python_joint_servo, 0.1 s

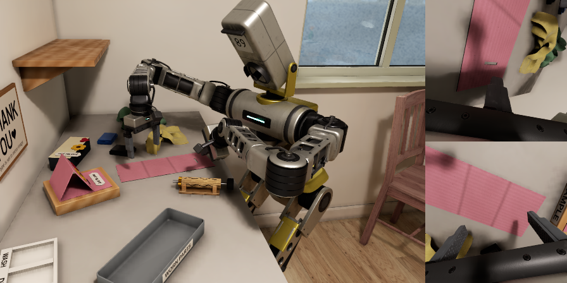R joints 118 54 -104 111 -71 93 -51, 394 -226 74, -3 0 -100, 96 28 -3, 110. L joints 91 16 -91 130 -102 43 -72, 210 -135 39, -16 -72 -67, -14 -66 74, 0. Torso joints 226. Base. Camera 880 633 523, -62 -67 -40, -75 67 4
right.servo_j([2.056, 0.940, -1.818, 1.939, -1.234, 1.631, -0.885])
right.gripper.move(0.110)
left.servo_j([1.586, 0.284, -1.580, 2.273, -1.787, 0.751, -1.263])
left.gripper.move(0.000)
torso.move(0.226)
base.move(0.000, 0.000, 0.000)

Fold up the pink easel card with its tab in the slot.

right.servo_j([2.045, 0.930, -1.846, 1.890, -1.248, 1.611, -0.769])
left.servo_j([1.586, 0.284, -1.580, 2.273, -1.785, 0.752, -1.264])
